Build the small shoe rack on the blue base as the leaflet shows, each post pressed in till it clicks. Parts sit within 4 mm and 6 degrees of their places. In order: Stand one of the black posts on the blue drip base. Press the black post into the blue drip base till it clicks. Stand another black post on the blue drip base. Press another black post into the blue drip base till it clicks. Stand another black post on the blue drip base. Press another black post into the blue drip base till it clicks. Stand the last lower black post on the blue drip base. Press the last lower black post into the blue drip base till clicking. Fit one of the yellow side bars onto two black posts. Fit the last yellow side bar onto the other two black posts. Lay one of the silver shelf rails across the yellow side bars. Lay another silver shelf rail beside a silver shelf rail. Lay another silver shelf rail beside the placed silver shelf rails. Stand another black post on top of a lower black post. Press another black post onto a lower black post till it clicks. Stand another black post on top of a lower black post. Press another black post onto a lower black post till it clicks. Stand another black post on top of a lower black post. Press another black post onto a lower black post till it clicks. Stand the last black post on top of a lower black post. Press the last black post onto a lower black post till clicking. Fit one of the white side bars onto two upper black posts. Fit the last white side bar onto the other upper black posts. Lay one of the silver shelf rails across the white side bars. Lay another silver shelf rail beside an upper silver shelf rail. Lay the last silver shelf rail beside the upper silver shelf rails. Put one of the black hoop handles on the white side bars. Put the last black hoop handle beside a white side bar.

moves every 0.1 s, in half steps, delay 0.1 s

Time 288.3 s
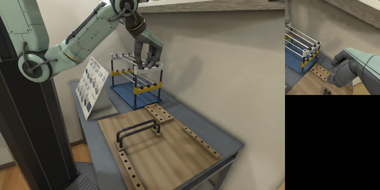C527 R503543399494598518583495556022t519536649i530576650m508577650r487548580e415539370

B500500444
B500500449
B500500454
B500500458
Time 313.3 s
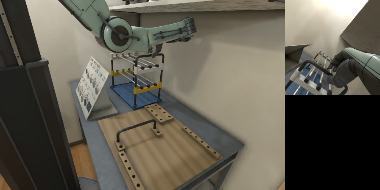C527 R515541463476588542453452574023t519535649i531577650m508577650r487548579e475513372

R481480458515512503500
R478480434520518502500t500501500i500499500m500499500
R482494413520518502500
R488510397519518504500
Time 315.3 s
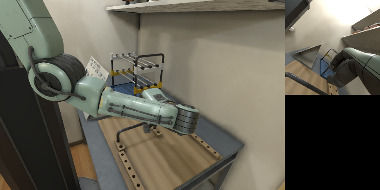C527 R505590382481580557466441573021t519536649i530576650m508576650r487548579e450534333

R488544479484486499500
R492526494486490500500
R496512502
hold
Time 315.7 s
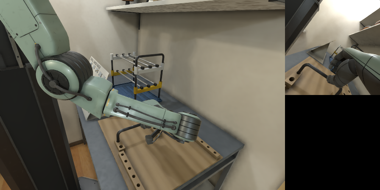C527 R502600376476586545459449575021t519536649i530576650m508576650r487548579e454533333

hold
hold
R498508503
R496516509
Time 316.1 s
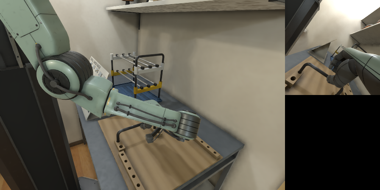C527 R501601377476587544459450576021t519536649i530576650m508576650r487548579e454533334

R495518511
R493518510
R493520510
R493520510
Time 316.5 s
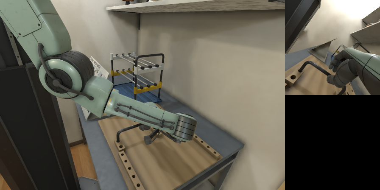C527 R500605379476587544459450576021t519536649i530576650m508576650r487548579e454532334

R495518511
R496516509
R497510505
hold
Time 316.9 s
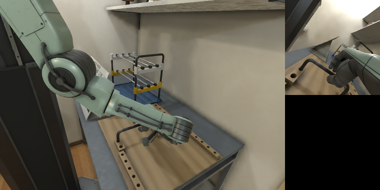C527 R499608381476587544459450576021t519536649i530576650m508576650r487548579e456532335

hold
Rt500502500i500499500m500498500
Rt500505500i500496500m500494500
Ri500495500
Rt500505500i500495500m500494500
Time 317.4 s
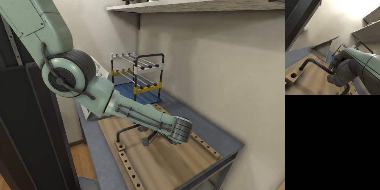C527 R499609381476587544459450576015t519539649i530574650m508573650r487548579e456532335

Rt500505500i500495500m500494500
Rt500499500i500495500m500499499
Rt500502500i500499500m500498499
Rt501508498i500498499m500496498r500501499
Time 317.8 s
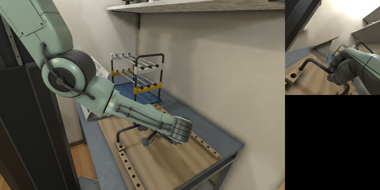C527 R499608381476587544458450576011t519540649i531569650m508570650r487548579e455532335

Rt501516495i499496498m500493497r500500497
Rt502519494i499493497m500491496r500500496
Rt501517494
R500494500t501517494i499492497m499490496r500500497
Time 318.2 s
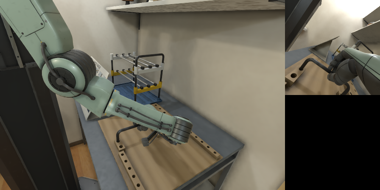C527 R499609381476587544459450576008t520542649i531570650m509569650r487548576e455532335

R500490500r500500497
R500488500r500500497
R500488500r500501497
R500488500r500501497
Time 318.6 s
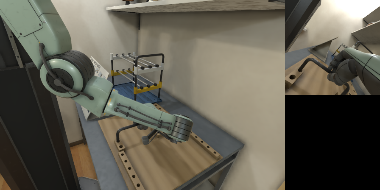C527 R499607381476587544459450576008t520542649i531569650m508569650r487548573e454532335

R500486500
R500486500r500501497
R500488500
R500486500
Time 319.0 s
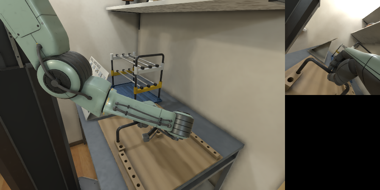C527 R499604381476587544458450576008t520542649i531569650m508569650r487550569e453533335

R498482499r500502499
R498476499
R500472500
R500472500
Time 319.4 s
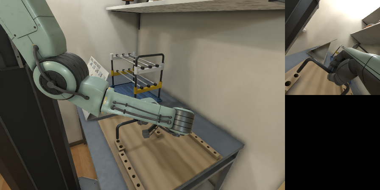C527 R499599381476587544459450576008t520542649i531569650m508569650r487552568e450534335

R500474500
R500484500
hold
hold
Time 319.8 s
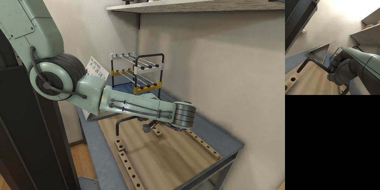C527 R499595381476587544458450576008t520542649i531569650m508569650r487552568e448534335

hold
R495484507
R488468514501502503500
R475456529501504503500
R463450543501506503500
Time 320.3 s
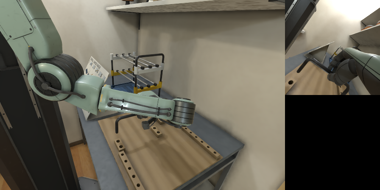C527 R498592382476586544459450576008t520542649i531569650m508569650r487552568e446535335

R454444553501506503500
R448440561501506503500
R448438569502504504500
R448440569502504504500
